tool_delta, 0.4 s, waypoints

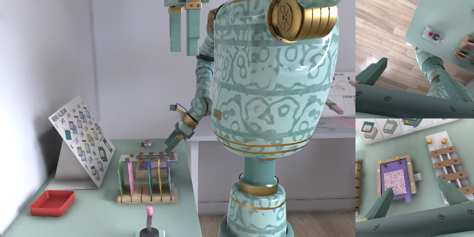R -43 449 1306, -65 76 -2, -4 0 100, 92. L 10 29 638, 0 100 0, -24 0 97, 110. Base. Camera 1321, 0 25 97, 100 1 0

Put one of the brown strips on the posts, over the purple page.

R489567498500452500500 L500500500 B500500500
